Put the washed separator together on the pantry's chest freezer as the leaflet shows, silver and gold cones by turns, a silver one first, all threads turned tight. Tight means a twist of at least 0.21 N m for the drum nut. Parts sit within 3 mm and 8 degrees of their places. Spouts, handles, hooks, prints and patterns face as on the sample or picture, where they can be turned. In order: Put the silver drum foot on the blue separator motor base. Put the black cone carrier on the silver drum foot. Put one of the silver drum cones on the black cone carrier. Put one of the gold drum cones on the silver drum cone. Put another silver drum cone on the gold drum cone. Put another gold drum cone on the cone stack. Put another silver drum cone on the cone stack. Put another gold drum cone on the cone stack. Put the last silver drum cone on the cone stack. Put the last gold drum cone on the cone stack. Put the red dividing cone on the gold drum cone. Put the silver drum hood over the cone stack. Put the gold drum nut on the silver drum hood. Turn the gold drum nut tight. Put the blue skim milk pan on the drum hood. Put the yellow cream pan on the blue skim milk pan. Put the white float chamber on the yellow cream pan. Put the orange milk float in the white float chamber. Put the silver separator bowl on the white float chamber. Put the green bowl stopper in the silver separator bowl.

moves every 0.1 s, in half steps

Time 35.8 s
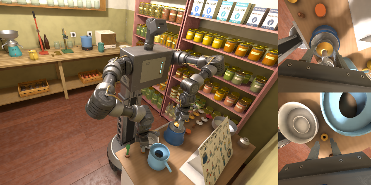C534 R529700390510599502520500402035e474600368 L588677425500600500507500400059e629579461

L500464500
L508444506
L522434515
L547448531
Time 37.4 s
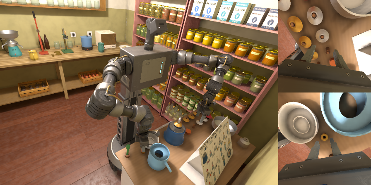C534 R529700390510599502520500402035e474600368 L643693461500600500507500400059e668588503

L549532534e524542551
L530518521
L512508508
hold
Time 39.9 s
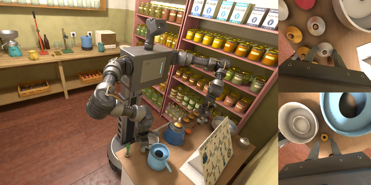C534 R530700390510599502520500402035e474600368 L648698464500600500508500400052e671597509

L463414477e486438475
L444412465e478438461
L433416459e471440453
L429424454
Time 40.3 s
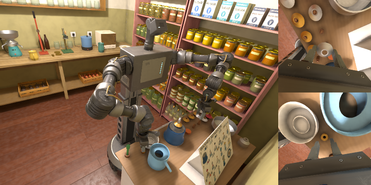C534 R529700390510599502520500402035e474600368 L636681456500600500508500400052e667585502

L425426450
L420432448
L418436448
L416442446
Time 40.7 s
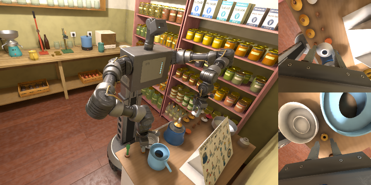C534 R529700390510599502520500402035e474600368 L619667445500600500508500400052e658575489

L412446445e434456436
L411454443
L409464442
L409478442
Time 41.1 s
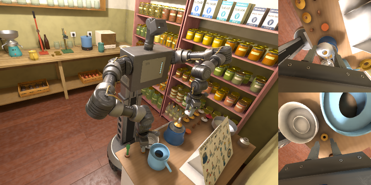C534 R529700390510599502520500402035e474600368 L601658434500600500508500400052e643568476

L415492445
L433504456
L455512471
L479508486
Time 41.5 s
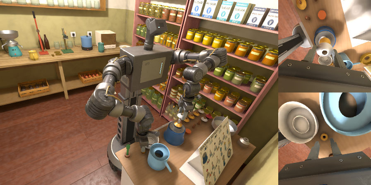C534 R529700390510599502520500402035e474600368 L588659425500600500508500400052e631569466

L494504497
hold
L501500501
hold
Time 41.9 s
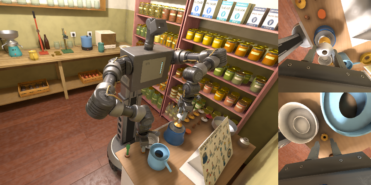C534 R529700390510599502520500402035e474600368 L588659425500600500508500400052e630569465

L499502499
L499508499
L500520500
L501534501
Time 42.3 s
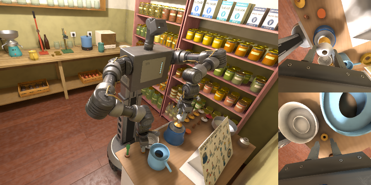C534 R529700390510599502520500402035e474600368 L588662425500600500508500400052e630571464

L499550501e502528490
L500560500
L500558500
L500548500
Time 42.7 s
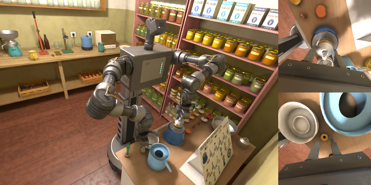C534 R529700390510599502520500402035e474600368 L588673425500600500508500400052e630578462

L500530500
L501514501
hold
hold
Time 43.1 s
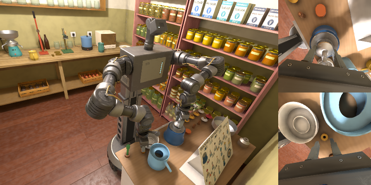C534 R529700390510599502520500402035e474600368 L588676425500600500508500400052e630581461

L500500500500500500510
L500500500500500500508
hold
hold
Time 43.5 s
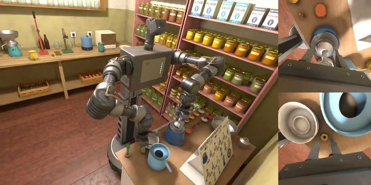C534 R529700390510599502520500402035e474600368 L588676425500600500508500400060e630581461

L499494501
L499474501
L501448501
L507422507
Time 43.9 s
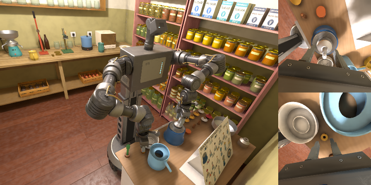C534 R529700390510599502520500402035e474600368 L588669425500600500508500400060e630577462

L515412519
L529430541e533444546
L545464559e550466552
L556504571e565496554
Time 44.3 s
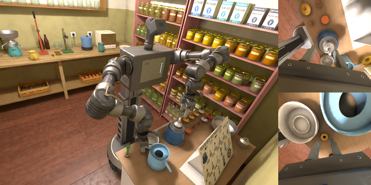C534 R529700390510599502520500402035e474600368 L595657434500600499508499400060e637567471

L560534575e568520551
L557556575e566536546
L555566572e560544543
L551572568
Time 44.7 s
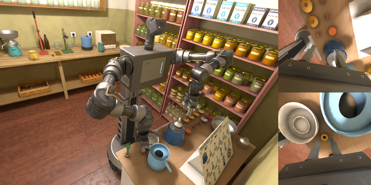C534 R529700390510599502520500402035e474600368 L607669449500600500508500400060e650573481

L551576565
L549578563
L547578560
L543578556
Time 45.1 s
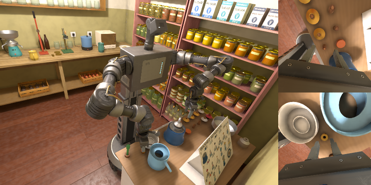C534 R529700390510599502520500402035e474600368 L616685462500600500508500400060e661586490

L539572549
L528556537
L517538525e513526520
L508518512
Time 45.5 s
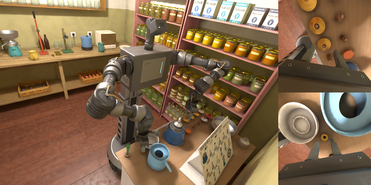C534 R530700390510599502520500402035e474600368 L622696469500600500508500400060e666596497

hold
hold
hold
L499504499
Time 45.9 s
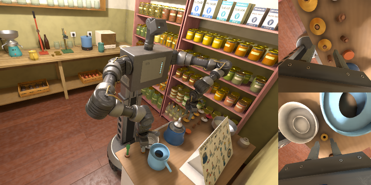C534 R529700390510599502520500402035e474600368 L622696469500600500508500400060e666596497

L499522499
L499540499
L500544500
L501540499
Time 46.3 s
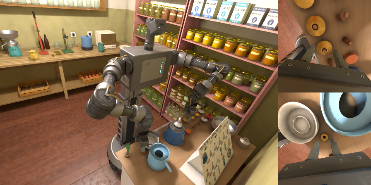C534 R529700390510599502520500402035e474600368 L622704469500600500508500400060e666602496

L501524501
hold
hold
L499498501500500500497
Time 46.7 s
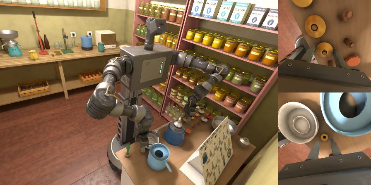C534 R529700390510599502520500402035e474600368 L622706469500600500508500400060e666605496

L500498500500500500496
L500500500
hold
L500500500500500500497
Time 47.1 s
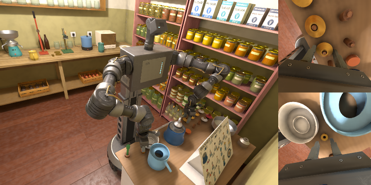C534 R529700390510599502520500402035e474600368 L622706469500600500508500400053e666605496

hold
L500500500500500500497
hold
L500496500
L500474500500500500496
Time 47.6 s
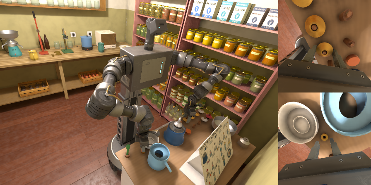C534 R529700390510599502520500402035e474600368 L622705469500600500508500400053e666604496

L497448497500500500508
L488422487e491436487
L476408471e483420475
L465404456e472416463
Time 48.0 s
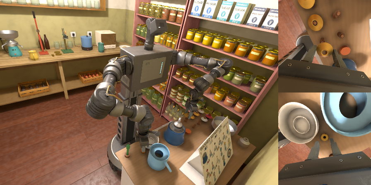C534 R529700391510599502520500402035e474600368 L619689465500600500508500400053e665593494

L456408445e464424457
L452414438e454430452
L451420437e450434454
L448426434
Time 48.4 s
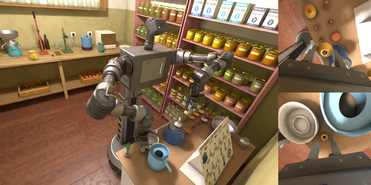C534 R529700390510599502520500402035e474600368 L609671452500600500508500400053e655578485

L445430431
L441438424
L439448421
L439464421
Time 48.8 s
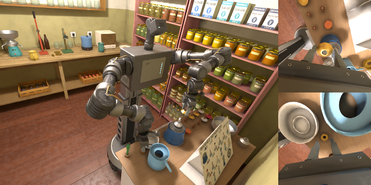C534 R529700390510599502520500402035e474600368 L597659437500600500508500400053e642569475

L441480424e429486448
L453498440
L469510460
L485510481
